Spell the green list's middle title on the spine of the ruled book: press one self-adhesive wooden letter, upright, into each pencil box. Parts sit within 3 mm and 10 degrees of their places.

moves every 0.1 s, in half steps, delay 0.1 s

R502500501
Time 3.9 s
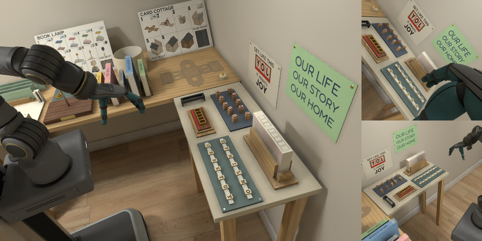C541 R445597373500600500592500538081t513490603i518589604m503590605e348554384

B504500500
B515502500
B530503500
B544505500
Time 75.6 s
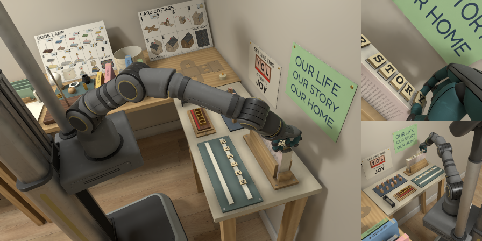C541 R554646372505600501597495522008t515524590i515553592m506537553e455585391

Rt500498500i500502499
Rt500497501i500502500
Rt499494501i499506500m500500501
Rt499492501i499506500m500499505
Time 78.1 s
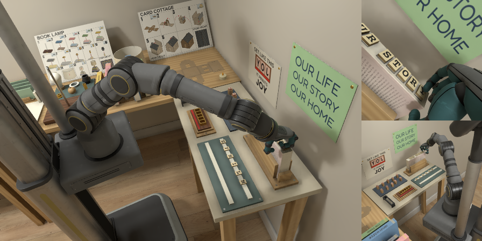C541 R549644371505600501597495522022t513516591i514564591m506537562e452580390

R441406487t499486511i499517513
R413410478t500484511i500512510
R394422476t502486506i500506504
R380440472t501491501i501505500
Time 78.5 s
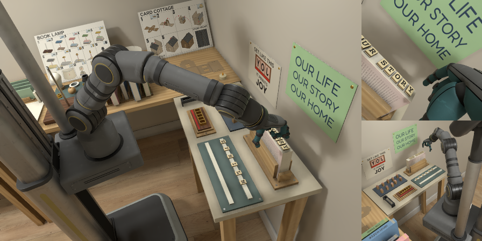C541 R540631369506600501597494522052t513496604i512585604m506537562e444572392

R375452472t500496499
R386466474t499498499
R405478477
R439488486
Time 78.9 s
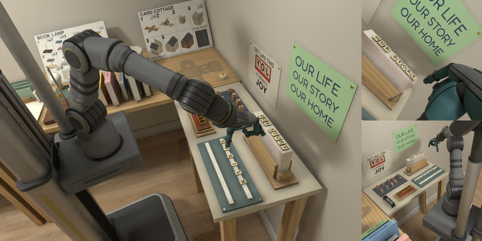C541 R521623365506600501597494522060t513490603i513589604m506537562e429561394

hold
R490498497
R498500499
hold
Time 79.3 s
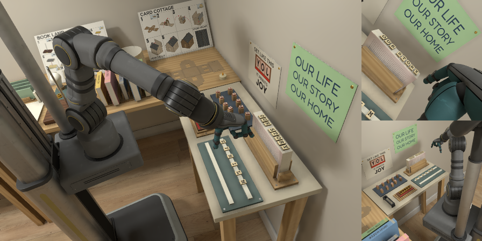C541 R515622364505600501597494522061t513490603i513589604m506537562e424558395

hold
hold
hold
hold
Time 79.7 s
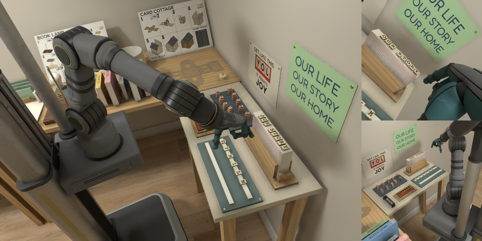C541 R515622364505600501597495522061t513490603i513589604m506537562e424558395

hold
hold
